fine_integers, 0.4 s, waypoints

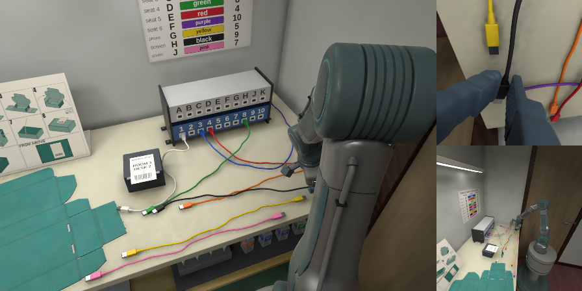R 405 -226 47, 12 -32 -94, 95 -23 20, 12. Base. Camera -94 175 724, 73 -15 -67, -22 -97 -2
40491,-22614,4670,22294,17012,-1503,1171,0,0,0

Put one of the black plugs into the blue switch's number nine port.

46969,-21126,9918,17753,21379,-259,634,-12,-4,-4
